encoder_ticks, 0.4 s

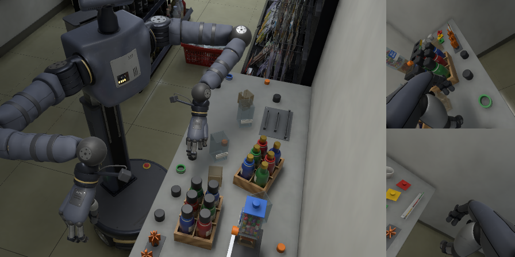R joints 105 72 -98 105 59 -101 97, 509 -475 1091, 0 0 -100, 35 -94 0, 38, tips 15 20 125, 23 74 125, 6 74 125, -10 40 66, -22 39 60. L joints 91 40 -109 123 55 -44 43, 432 35 939, 0 1 -100, -57 82 0, 51, tips 15 -13 125, 24 -80 125, 6 -80 126, -10 -40 66, -21 -39 60. Torso joints 727. Base. Camera 1015 -645 1927, -47 54 -70, 75 67 2
3241,2866,937,3238,2722,895,3151,38,15,20,125,23,74,125,6,74,125,-10,40,66,-22,39,60,3079,2501,804,3445,2669,1551,2532,51,15,-13,125,24,-80,125,6,-80,126,-10,-40,66,-21,-39,60,727,0,0,2048

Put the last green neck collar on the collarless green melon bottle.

3242,2865,937,3238,2722,894,3151,38,15,20,125,23,74,125,6,74,125,-10,40,66,-21,39,60,3020,2423,722,3365,2722,1704,2283,52,15,-13,125,24,-80,125,6,-79,126,-10,-40,66,-21,-39,60,727,0,0,2048
